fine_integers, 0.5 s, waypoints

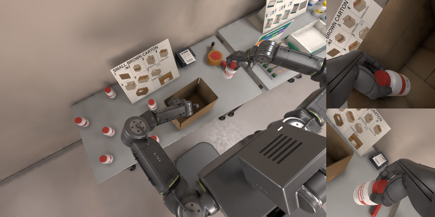R 440 -366 315, -7 -1 -100, 98 17 -7, 31, tips 13 17 104, 18 58 105, 3 63 106, -11 60 102, -24 56 92. L 469 -17 154, -5 13 -99, -98 16 8, 33, tips 13 -14 105, 18 -59 105, 3 -61 106, -10 -56 102, -23 -54 92. Base. Camera 214 165 1061, 31 -12 -95, -55 -83 -8
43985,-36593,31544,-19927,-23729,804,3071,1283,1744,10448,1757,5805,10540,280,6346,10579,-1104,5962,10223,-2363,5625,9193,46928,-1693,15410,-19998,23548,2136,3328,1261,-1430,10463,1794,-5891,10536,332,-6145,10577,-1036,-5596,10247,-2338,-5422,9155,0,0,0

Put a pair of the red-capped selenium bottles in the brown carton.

43895,-36607,31569,-19839,-23733,787,1609,1229,4047,9750,1703,4855,10232,418,5128,10179,-1040,5653,10112,-2354,5612,9191,46795,-1605,9970,-19787,23627,2108,1809,1452,-4237,9657,1697,-4572,10172,413,-5044,10198,-1005,-5339,10173,-2332,-5418,9156,5,1,2
